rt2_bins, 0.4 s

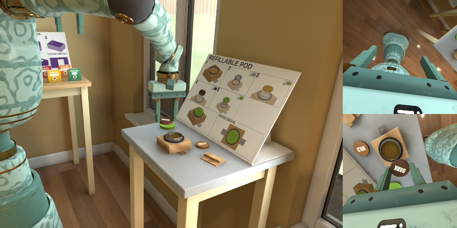R 297 -495 90, -1 1 -100, -77 64 1, 46. L 349 -6 339, 0 0 -100, 0 -100 0, 110. Base. Camera -412 -922 403, 82 47 -34, 51 -86 3

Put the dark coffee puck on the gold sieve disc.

0 123 102 116 128 128 128 157 128 128 128 128 128 128 0 128 128 128
